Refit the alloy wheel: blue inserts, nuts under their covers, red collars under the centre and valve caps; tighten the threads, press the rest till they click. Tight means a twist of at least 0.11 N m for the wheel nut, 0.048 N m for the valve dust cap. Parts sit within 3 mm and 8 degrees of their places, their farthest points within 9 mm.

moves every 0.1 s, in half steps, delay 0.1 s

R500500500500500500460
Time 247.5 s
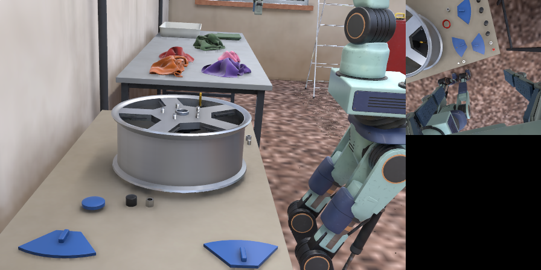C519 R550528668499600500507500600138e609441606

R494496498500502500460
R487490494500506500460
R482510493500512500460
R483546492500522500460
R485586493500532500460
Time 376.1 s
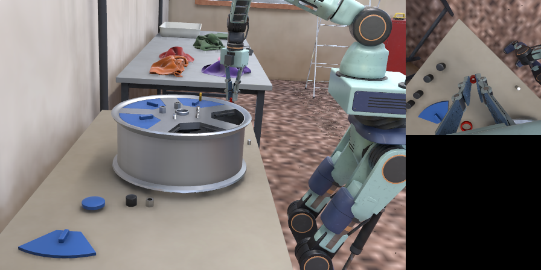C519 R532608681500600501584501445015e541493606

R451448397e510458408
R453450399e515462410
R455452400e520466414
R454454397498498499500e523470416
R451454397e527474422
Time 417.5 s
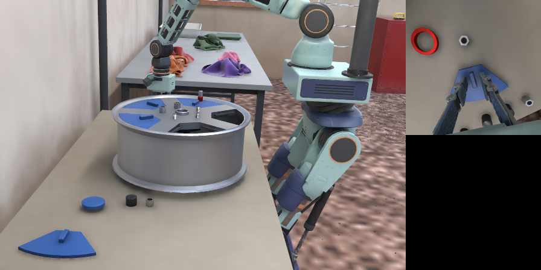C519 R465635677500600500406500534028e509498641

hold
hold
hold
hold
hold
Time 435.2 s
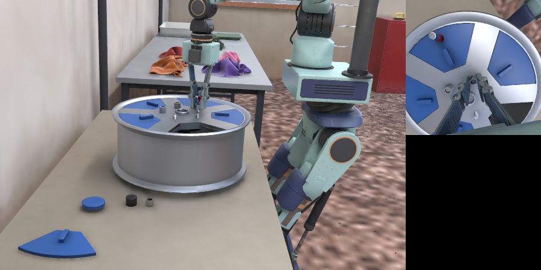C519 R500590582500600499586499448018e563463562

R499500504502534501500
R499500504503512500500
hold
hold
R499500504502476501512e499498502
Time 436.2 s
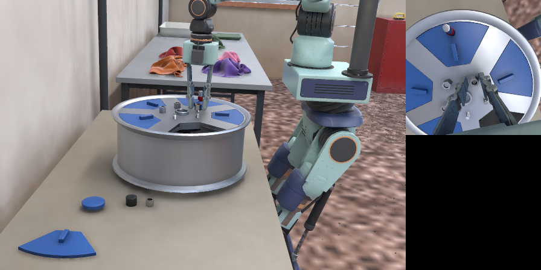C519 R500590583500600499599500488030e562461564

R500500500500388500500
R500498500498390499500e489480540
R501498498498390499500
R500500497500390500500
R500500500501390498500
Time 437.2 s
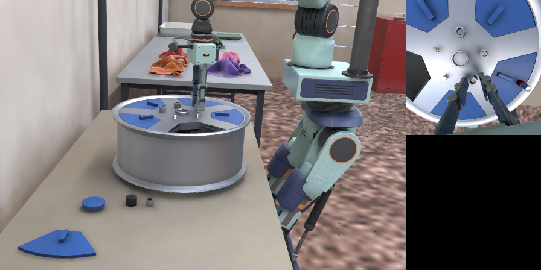C519 R500590583500600500460500592030e555452585

R500500500500388500500
R498500499498390499500e490496525
R500500500500390497500
R500500500500394500500
R500500500500412500500
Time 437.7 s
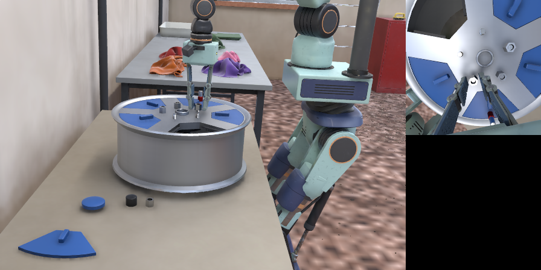C519 R500590583500600500401500511030e552451593

R501500498500436500500
R500500497500468500500
R500500500500490500500
hold
hold
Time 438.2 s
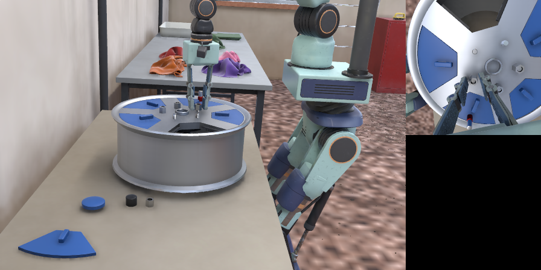C519 R500590582500600500404500471030e551450597

R500500500500524500470
R500500500500552500500
R500500500500578500500
R502500501500598500500
R502500501500608500500
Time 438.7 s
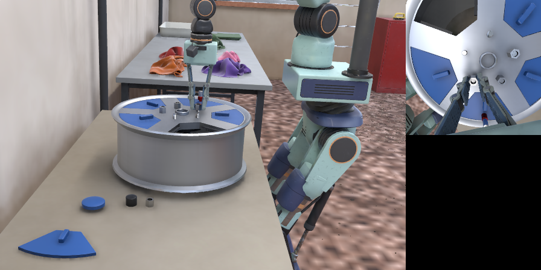C519 R500590582500600500400500506021e552450595

R502500501502612501500e514506463
R502500501502612501500
R502500501500608500500
R502500501500610500500
R502500501502608501500
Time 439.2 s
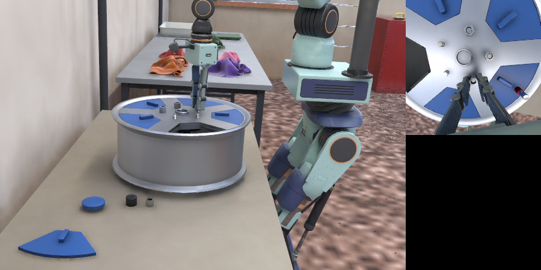C519 R500590582500600499464501593020e555452586

R502500501502608501500e514512460
R502500501500610500500
R502500501500610500500
R502500501500608500500e515518458
R502500501502608501500
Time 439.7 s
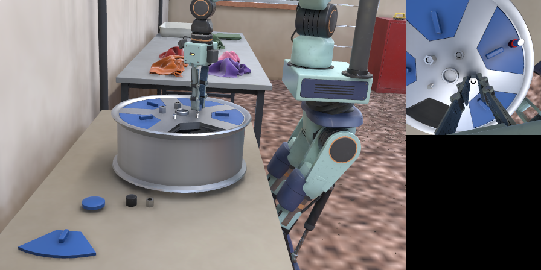C519 R500590582500600499561501579020e558454577

R502500501502608501500
R502500501500610500500
R502500501500610500500
R502500501502608501500e516528454
R502498501502608501500
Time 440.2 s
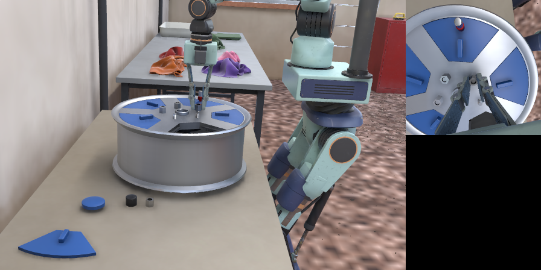C519 R500591582500600499599500489018e562460566

R500498500502612501500
R500498500502606501500
R500498500502586501500e513530464
R500498500502564501500
R500498500502534501500
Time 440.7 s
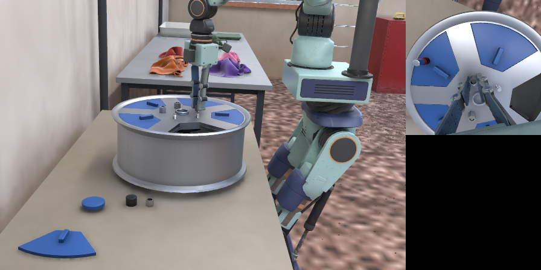C519 R500591582500600499551499414018e565468555

R499498502502510501500
hold
hold
R499498502500476500512
R499498502500450500500
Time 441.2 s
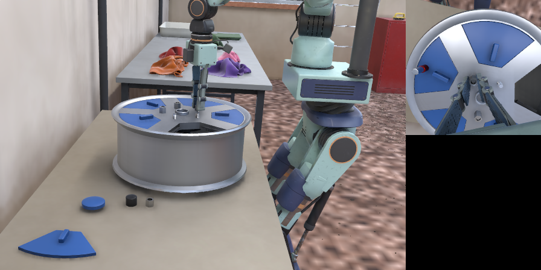C519 R500591582500600499544499410018e566470553

R502500501500422500500e496478525
R503500500500400500500
R501500498500390500500
R500500500500388500500
R500500500501390498500e486474537
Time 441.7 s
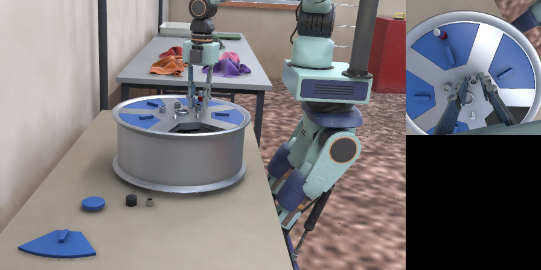C519 R500591582500600499596500474030e563463562

R500500500501390498500
R498500499500388500500
R500500500498388499500e488480541
R500500500498390499500
R500500500501388498500
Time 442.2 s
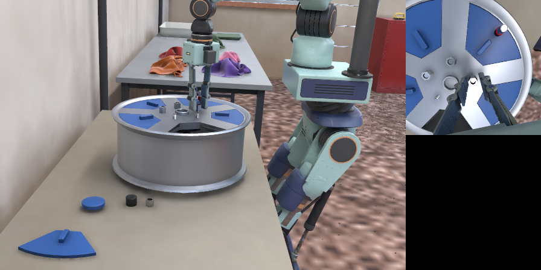C519 R500591582500600499571500571030e559456573

R500498500501390498500
R500500500498388499500
R500500500498390499500e488490531
R500500500500390500500
R500500497500390500500
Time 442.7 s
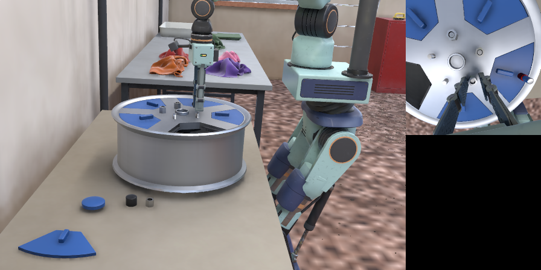C519 R500590583500600500475500597030e556453583

R500500500500388500500
R500500500500388497500
R500500500501394498500
R500500500500412500500e495496519
R502500501498438499500
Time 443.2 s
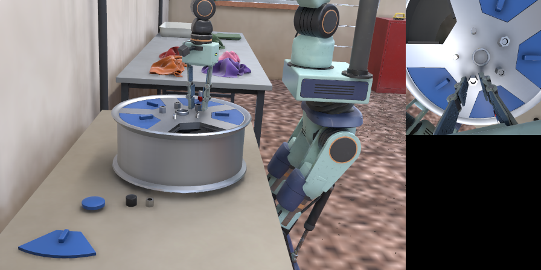C519 R500590583500600500404500529030e552451592

R500500500500468500500
R498500499500490500500
hold
hold
R500500503500524500470
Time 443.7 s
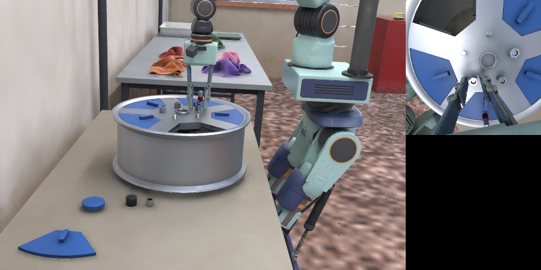C519 R500590582500600500400500508030e552450594

R502500501500552500500
R501500498500580500500
R500500500500602500500
R500500500502610501500
R500500500502614501500e514508460
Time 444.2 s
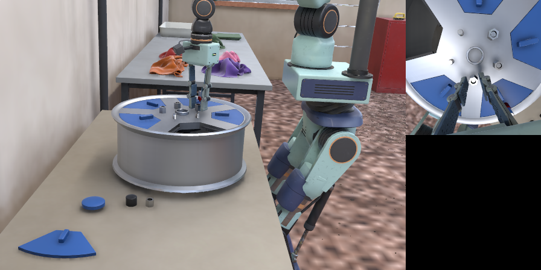C519 R500590583500600499426501568026e553451590

R500500500500614500500
R500500500500612500500
R499500502502612501500
R499500502502614501500e517514460
R499500502502616501500
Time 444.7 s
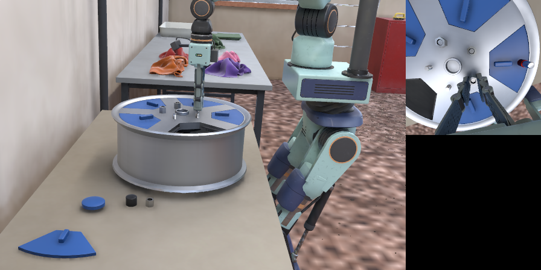C519 R500590582500600499524501597018e557453581

R499500502502612501500
R500500503502614501500
R500500503502614501500e517522452
R500500503502614501500
R500500503503612502500
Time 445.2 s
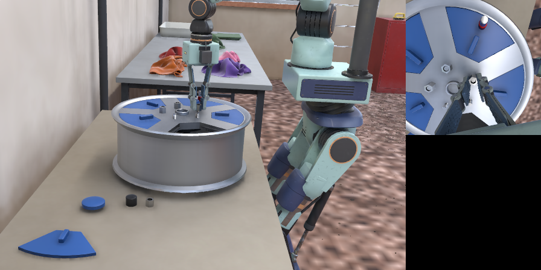C519 R500591582500600499597500526018e560458570

R500500503502614501500
R502500504502612501500
R502500504503614500500e518538448
R502500504503608500500
R503498502503590500500
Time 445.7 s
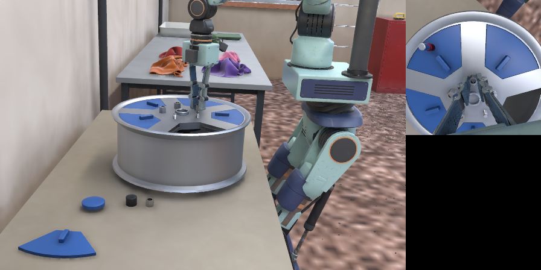C519 R500591582500600498570499428018e564466558

R503498502503564500500
R503498502503534500500
hold
hold
R503498502503476500512
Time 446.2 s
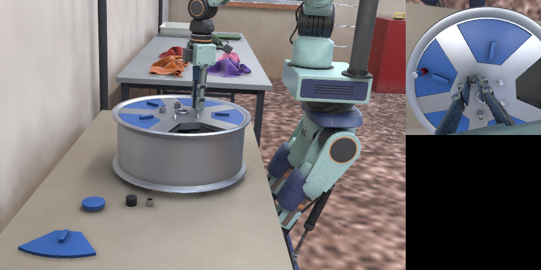C519 R500591582500600499536499407018e566471553

R503498502503448500500
R502500501501418498500e491478524
R500502500501400498500
R500502500500390500500
R500500500498388499500e488470541
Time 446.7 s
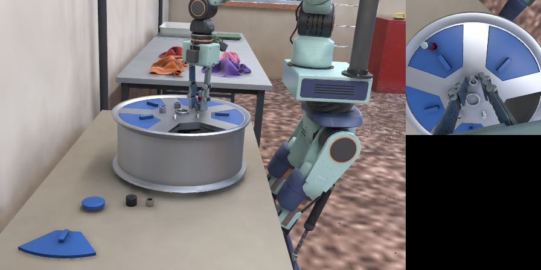C519 R500591582500600500586500448030e564466558

R499498502500390497500
R498500499501390498500
R500500500500388500500
R500500500498388499500
R500500500498390499500e486480537
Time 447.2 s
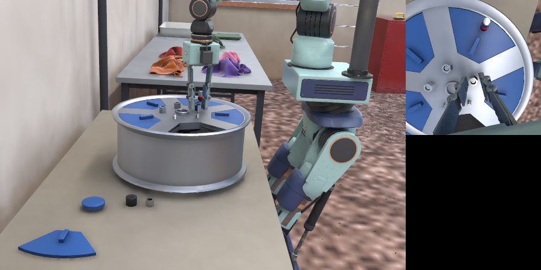C519 R500591582500600500592500539030e561458570

R498500499500388500500
R501500498500390500500
R500498500500390500500
R500500500500388497500
R500500500500388497500e488492531
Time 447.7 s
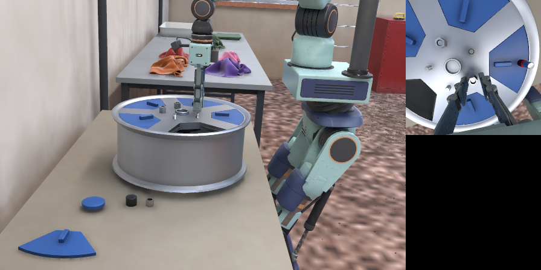C519 R500591582500600500502500600030e557453581

R500500500500390500500
R501500498500390500500
R500500500500388500500
R500500500498392499500
R500500500498414499500
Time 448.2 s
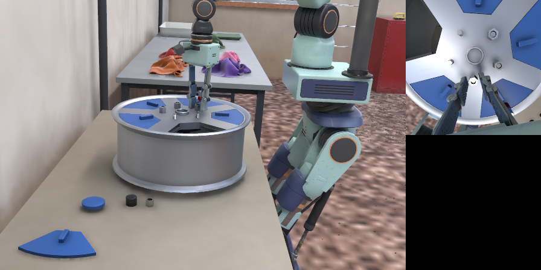C519 R500591582500600500415500552030e554451590

R500500500500436500500e494498511
R500500500500466500500
hold
hold
hold
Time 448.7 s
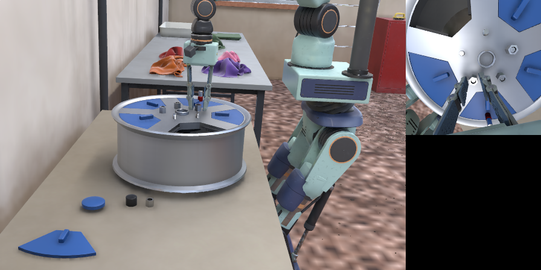C519 R500591583500600499401500515030e552450593

hold
hold
R500500500500524500470
R500500500500550500500
R500500500500578500500
R500500500500600500500
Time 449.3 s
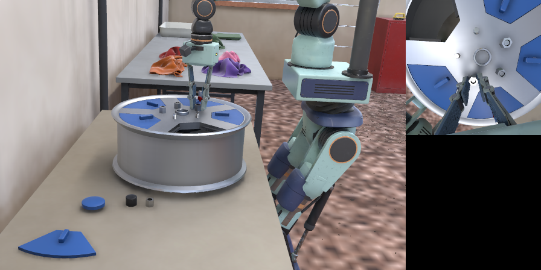C519 R500591583500600499408500539021e552451592

R500500500502610501500
R500500500502612501500e516510461
R500500500500614500500
R500500500500612500500
R500500500502610501500
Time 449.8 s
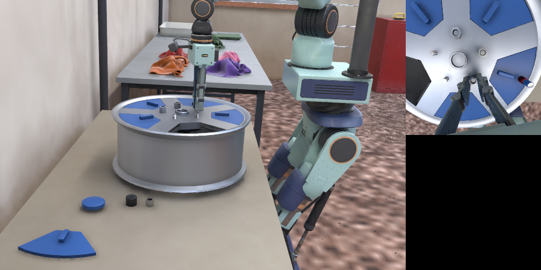C519 R500591582500600499487501599018e556453584

R500500500502612501500e515514458
R500500503502612501500
R500500503502612501500
R500498503502612501500e515520456
R500498503502612501500
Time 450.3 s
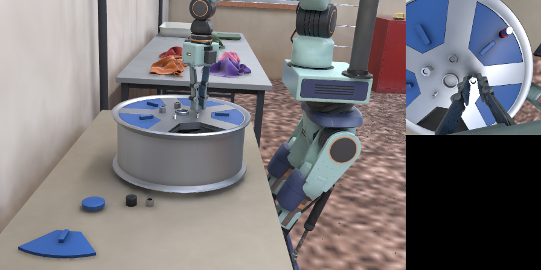C519 R500591582500600499580500560018e559456574

R500498503502610501500
R500498503502610501500
R500498503502612501500e519532451
R500498503502614501500
R500498503503612500500
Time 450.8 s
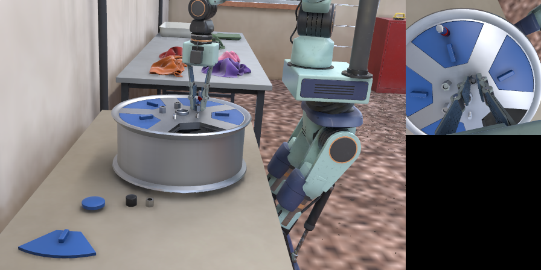C519 R500591582500600499592499460018e563463562

R502498501502606501500
R502498501502588501500
R502498501503564500500
R502498501503534500500
hold
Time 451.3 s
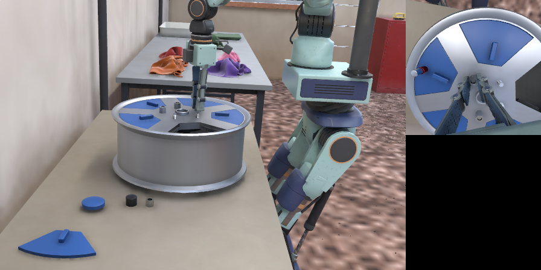C519 R500591582500600499536499407018e566470553

hold
R502498501500476500512e502496504
R502498501500448500500
R502498501501420498500
R500500500501402498500
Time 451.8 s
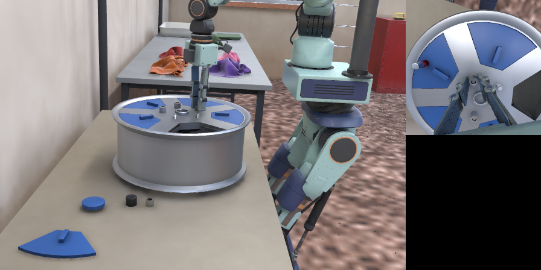C519 R501591582500600499557499418030e565469554

R500500500500392500500e489470537
R500500500500390500500
R500500500500386500500
R498500499498390499500
R500500500500390497500e487478538
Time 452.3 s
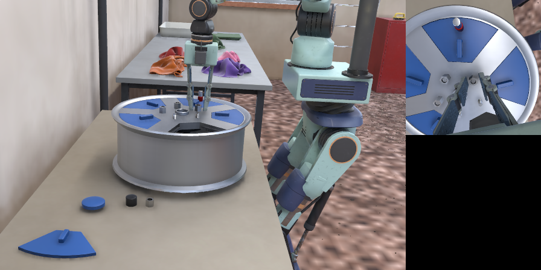C519 R500591582500600500600500507030e562461565

R500498500500390500500
R500498500500390500500
R500500500498388499500
R500500500500388497500e484486533
R500500500500390500500
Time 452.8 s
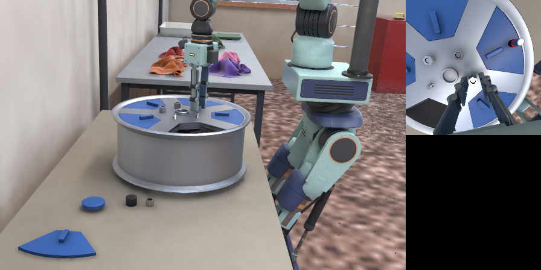C519 R500591582500600499553501585030e558455577

R501500498500390500500
R500500500500390500500
R498500499501388498500
R500500500500388497500e488494528
R500500500498388499500
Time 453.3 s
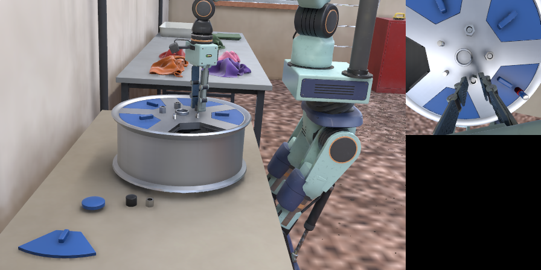C519 R500591582500600500444500583030e555452586

R500500500498394499500
R500500500500414500500
R500500500500438500500
R500500500500468500500
R500500500500490500500
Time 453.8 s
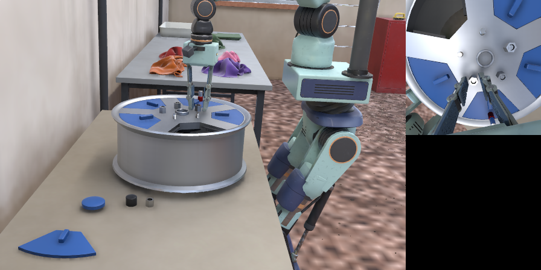C519 R500591583500600500402500518030e552451593

hold
hold
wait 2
R500500500500524500470
R500500500500550500500
R500500500500578500500e511504473
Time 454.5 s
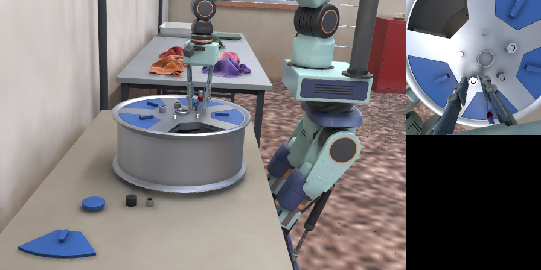C519 R500591582500600500403500524030e552451593

R500500500500600500500
R500500500502608501500
R499500502502610501500
R500500500500612500500
R502500501500610500500e511510463
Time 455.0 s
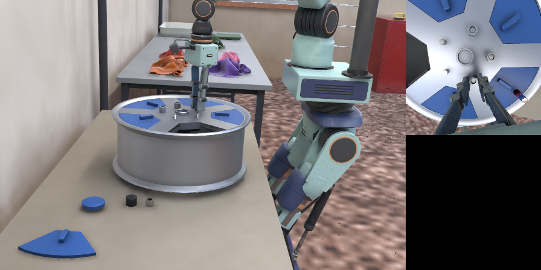C519 R500591582500600500458500591019e555452585

R502500501500610500500
R502500501502610501500
R502500501502610501500
R502500501502610501500e515518458
R502500501502612501500
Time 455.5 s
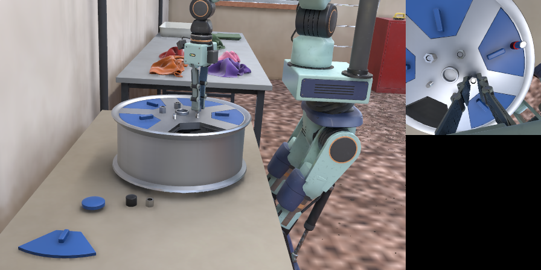C519 R500591582500600499558500582018e558455575

R502500501502612501500
R502500501502612501500e519526454
R502498501502610501500
R502498501502608501500
R502498501502612501500
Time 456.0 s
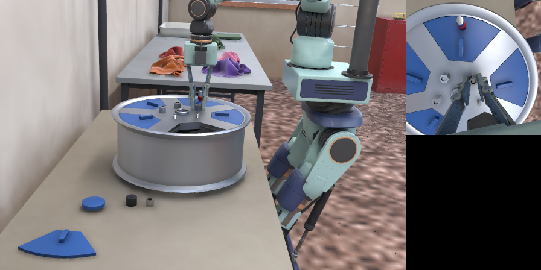C519 R500591582501600499600499491018e562462564

R502498501502612501500e519536451
R502498501503606502500
R502498501504586501500
R502498501503564500500
R502498501502534501500
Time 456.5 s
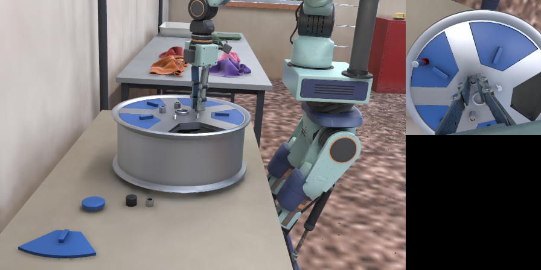C519 R500591582500600499548499413018e565470554

hold
hold
R502498501501472498512
R502498501501442498500
R500498503501412498500e493476525
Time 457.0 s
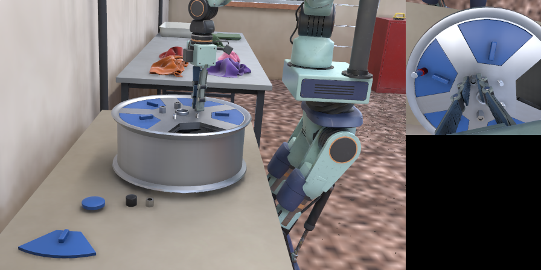C519 R500591582500600499541499409019e566470553

R500500500500392500500
R498500499500384500500
R500500500500380500500
R500500500500380500500e485472542
R500500500501380498500
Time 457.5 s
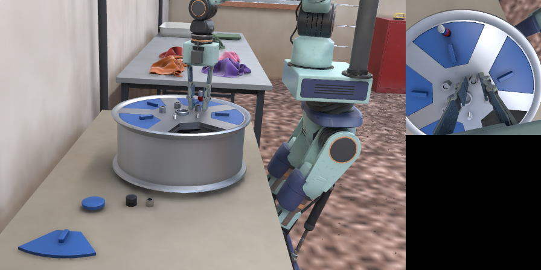C519 R500591582500600499599500483030e563462563

R500500500501382498500
R498500499498382499500
R500500500498382499500e486482543
R500500500498382499500
R500500500501382498500
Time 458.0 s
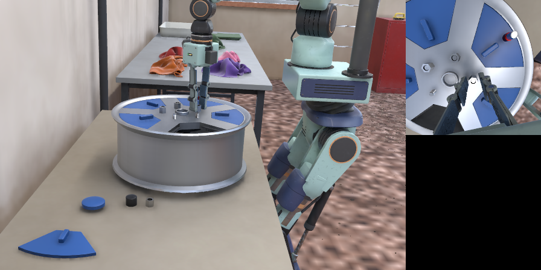C519 R500591582500600499557501582030e558456575

R499498502500386500500
R500498500500408500500
R500500500500436500500
R500500497500464500500
R500500500
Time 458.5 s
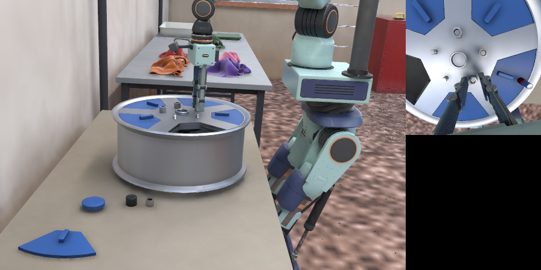C519 R500591583499600500470500595030e555452584

hold
hold
R500500500500524500470e502504484
R500500500500552500500
R501502498500578500500
